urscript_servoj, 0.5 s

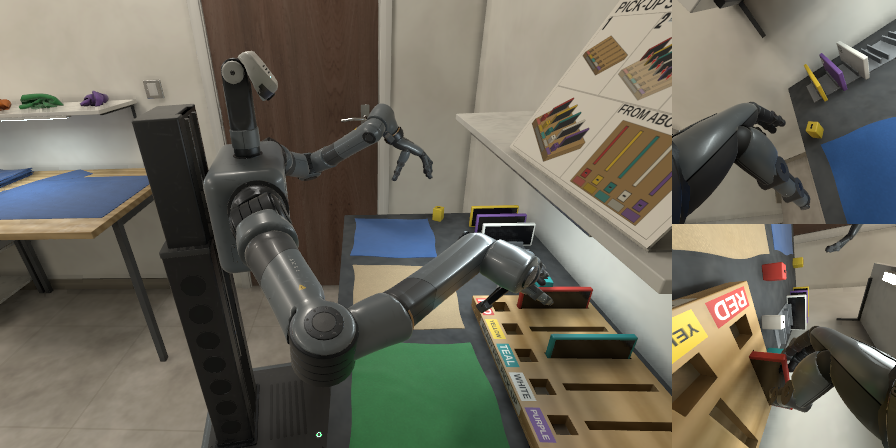R joints 22 76 -21 111 86 -35 -67, 647 -303 872, 72 -9 -68, 18 98 5, 35, tips 17 21 123, 26 72 125, 6 73 124, -13 40 66. L joints 29 59 -11 128 51 -96 45, 549 258 952, 0 0 -100, -100 0 0, 96, tips 17 13 122, 29 -106 123, 6 -107 125, -18 -107 121. Torso joints 520. Base. Camera 140 -881 1379, 11 89 -45, 99 -15 -5
servoj([0.3767, 1.3190, -0.3737, 1.9347, 1.5026, -0.6177, -1.1734]) # right
rq_move(163) # right
set_thumb([0.017, 0.021, 0.123]) # right
set_index([0.026, 0.072, 0.125]) # right
set_middle([0.006, 0.073, 0.124]) # right
set_ring([-0.013, 0.040, 0.066]) # right
servoj([0.5105, 1.0336, -0.1930, 2.2300, 0.8909, -1.6693, 0.7845]) # left
rq_move(0) # left
set_thumb([0.017, 0.013, 0.122]) # left
set_index([0.029, -0.106, 0.123]) # left
set_middle([0.006, -0.107, 0.125]) # left
set_ring([-0.018, -0.107, 0.121]) # left
set_torso([0.520])
set_base([0.000, 0.000, 0.0000])

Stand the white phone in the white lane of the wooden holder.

servoj([0.3880, 1.4166, -0.3548, 2.1500, 1.3132, -0.6826, -0.8344]) # right
rq_move(162) # right
servoj([0.5124, 1.0327, -0.1957, 2.2259, 0.8901, -1.6678, 0.7831]) # left
set_base([0.000, 0.000, -0.0005])
